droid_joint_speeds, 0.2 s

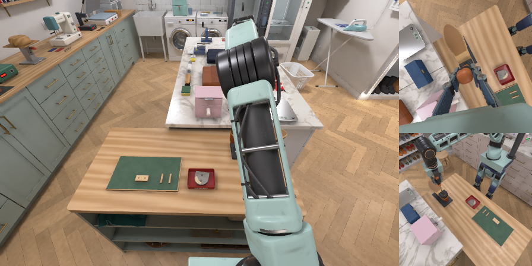R joints -16 47 -33 56 10 82 94, 642 -61 339, -4 -23 -97, -97 24 -1, 32. Torso joints 445. Base. Camera 2 137 765, 72 1 -69, 2 -100 0

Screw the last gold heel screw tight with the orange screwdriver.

[0.30, 0.49, -0.19, -0.89, 0.51, 0.82, 1.80, 1.00, 0.000, 0.000, 0.000, 0.00]
